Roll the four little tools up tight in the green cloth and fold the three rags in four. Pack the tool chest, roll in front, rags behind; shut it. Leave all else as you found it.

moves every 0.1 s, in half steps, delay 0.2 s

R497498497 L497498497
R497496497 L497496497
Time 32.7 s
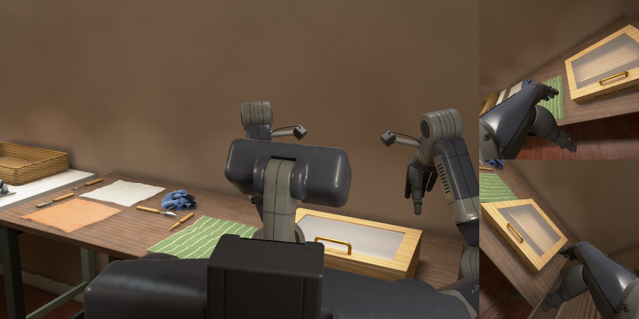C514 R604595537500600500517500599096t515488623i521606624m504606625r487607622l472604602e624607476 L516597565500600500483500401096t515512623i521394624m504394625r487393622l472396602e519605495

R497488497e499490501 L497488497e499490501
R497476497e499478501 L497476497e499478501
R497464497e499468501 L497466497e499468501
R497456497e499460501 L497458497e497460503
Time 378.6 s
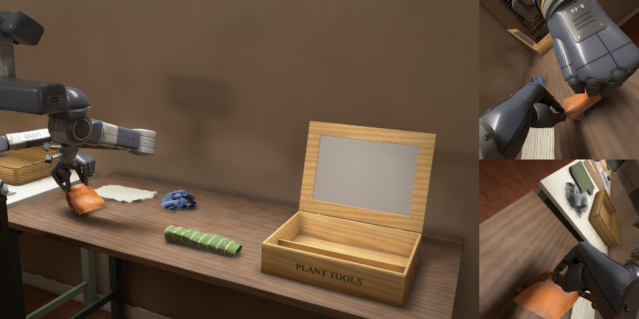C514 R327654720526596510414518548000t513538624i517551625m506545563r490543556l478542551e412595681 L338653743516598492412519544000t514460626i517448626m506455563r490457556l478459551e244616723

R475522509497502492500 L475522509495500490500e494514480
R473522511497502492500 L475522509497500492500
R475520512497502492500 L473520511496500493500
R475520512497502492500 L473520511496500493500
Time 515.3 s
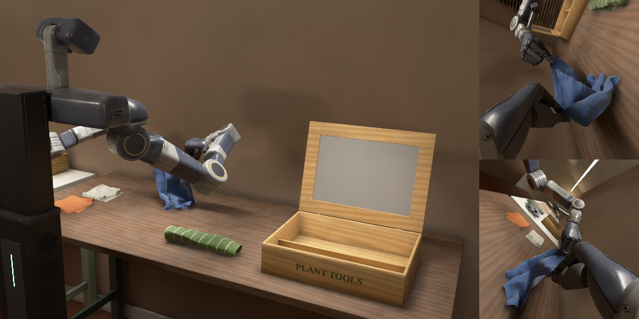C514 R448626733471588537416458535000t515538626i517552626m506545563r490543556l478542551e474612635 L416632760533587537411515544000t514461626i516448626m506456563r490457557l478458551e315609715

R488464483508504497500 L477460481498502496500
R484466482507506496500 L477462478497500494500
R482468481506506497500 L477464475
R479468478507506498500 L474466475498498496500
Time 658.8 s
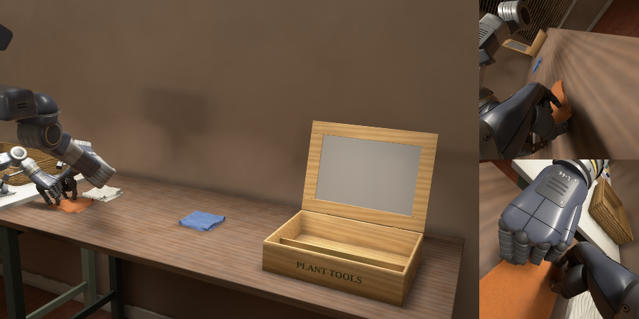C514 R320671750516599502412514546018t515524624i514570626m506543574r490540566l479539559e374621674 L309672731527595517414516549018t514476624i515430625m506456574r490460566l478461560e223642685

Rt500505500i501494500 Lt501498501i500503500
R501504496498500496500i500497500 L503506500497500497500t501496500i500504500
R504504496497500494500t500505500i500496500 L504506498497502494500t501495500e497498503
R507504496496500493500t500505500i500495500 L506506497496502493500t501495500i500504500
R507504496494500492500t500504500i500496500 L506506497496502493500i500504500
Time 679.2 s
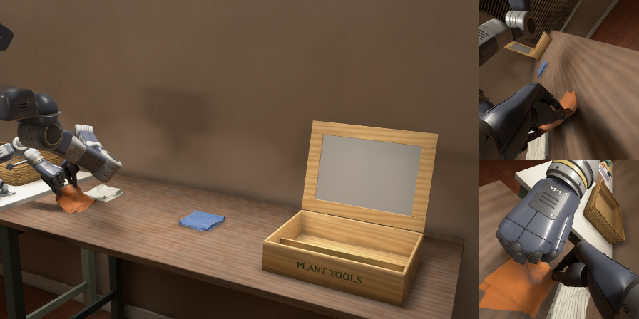C514 R325656748519598499413517546000t515540626i517553626m506545563r490543556l478542551e379616675 L316660729528595516414517548000t515458626i516443627m506455563r490457556l478458551e223639692

hold
R504490496501500501500 L504492496501500501500
R505480494503500503500 L505482494502500504500
R508472494503500506500 L508472494503500506500e497484533
R512466493503500506500 L512464493503498506500e498482537
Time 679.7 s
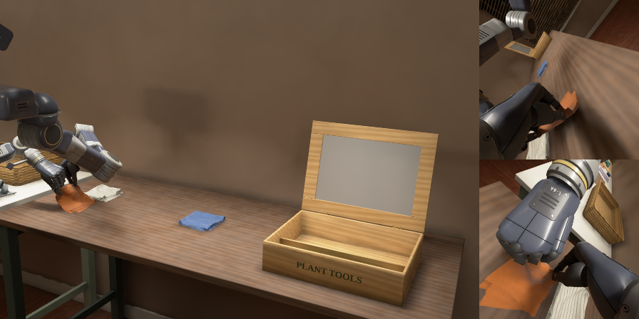C514 R325655748519598500413517546000t515540626i517553626m506545563r490543556l478542551e379616675 L316659728527595517414516548000t515458626i516443627m506455563r490457556l478458551e223639693

R514460491503500506500 L512460493503498506500e503482541
R514456491504500507500 L511458491504498507500e506480544
R511456494503498508500 L511456494504498507500
R511456497502498507500 L511456497504496507500
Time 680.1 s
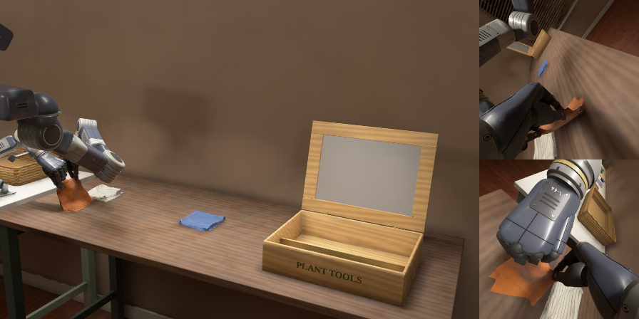C514 R327648746515599502412513546000t515540626i517553626m506545563r490543556l478542551e382615673 L318652728523595519413512548000t515458626i516443627m506455563r490457556l478458551e223636700

R510456498503500506500 L510456498503498506500
R508454500506500505500 L507456501503498506500
R506456503503500506500 L504456504503498506500
R504456507503500506500e507478510 L504458507503498506500
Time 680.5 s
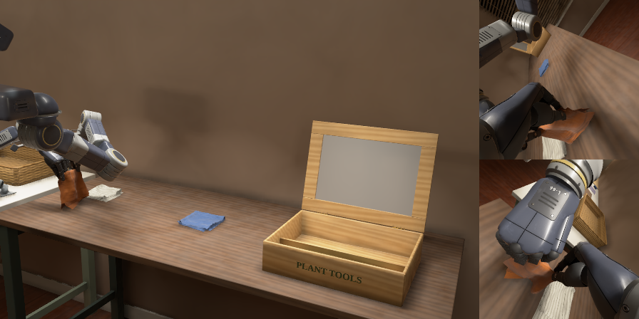C514 R330637746509599505411506546000t515540626i517553626m506545563r490543556l478542551e385614673 L320642727517596522412505547000t515458626i516443627m506455563r490457556l478458551e225630710

R505458513504498504500 L507462512502498504500
R508462515504498504500 L509464517502498504500
R509466520503500503500 L508466521
R511468524 L511470524
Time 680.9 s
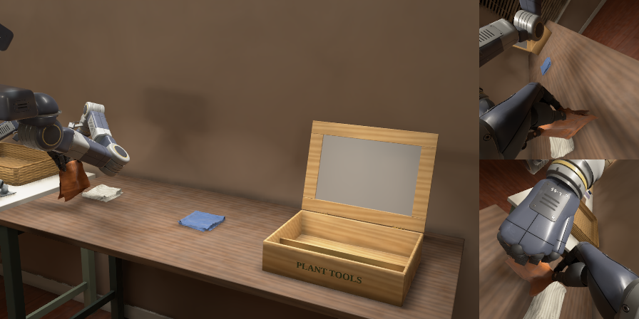C514 R331628749506599508411501545000t515540626i517553626m506545563r490543556l478542551e386610675 L321633730513596524411501545000t515458626i516443627m506455563r490457556l478458551e228624719

R512472528 L512474528
R514474532503500500500 L514476532503500500500
R515476533 L515478533e513472524
R514478532 L515478533e512472522
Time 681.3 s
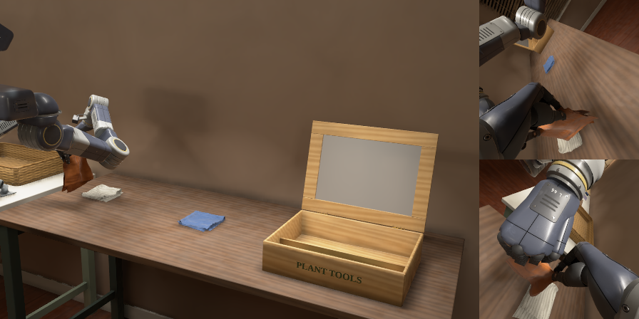C514 R333622755505599509411500545000t515540626i517553626m506545563r490543556l478542551e385605678 L324627736512596525411500545000t515458626i516443627m506455563r490457556l478458551e232618725

R517476532 L514478532501500499500
R514476532 L514478532
R514478529 L514478529
R512482525503500500500 L511482524
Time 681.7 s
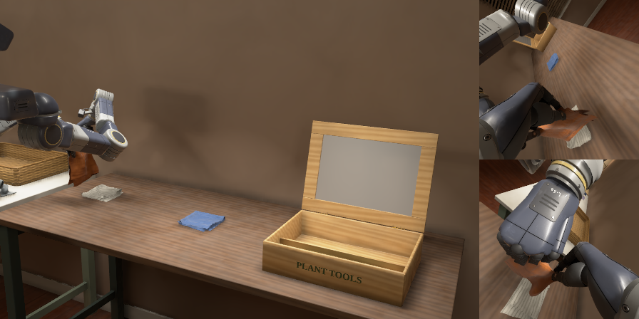C514 R337617763505599510411500545000t515540626i517553626m506545563r490543556l478542551e383598682 L327622744513596525411500545000t515458626i516443627m506455563r490457556l478458551e235612730

R509486517 L508486518
R506490511 L506490511
R503494503501500499500
hold
